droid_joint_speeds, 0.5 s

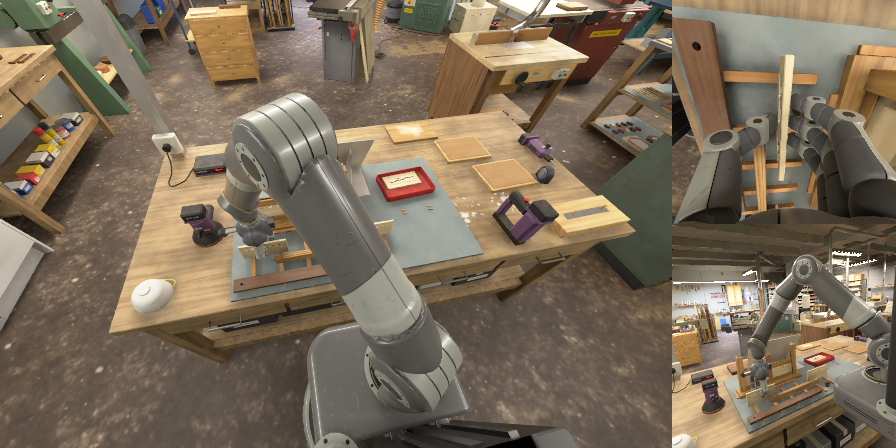R joints -35 38 0 106 -17 36 31, 525 307 85, 11 0 -99, 99 2 11, 11, tips 0 -20 176, 30 14 179, 0 14 178, -30 14 179. Torso joints 866. Base. Head -11 53. Camera 13 143 847, 59 -11 -80, -19 -98 0

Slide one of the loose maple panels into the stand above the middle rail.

[0.00, 0.00, 0.00, 0.00, 0.00, 0.00, 0.00, 1.00, 0.000, 0.031, -0.017, 0.000, -0.012, -0.007, 0.000, -0.012, -0.007, 0.000, -0.013, -0.008, 0.000, 0.000, 0.000, 0.000, 0.00, 0.00]
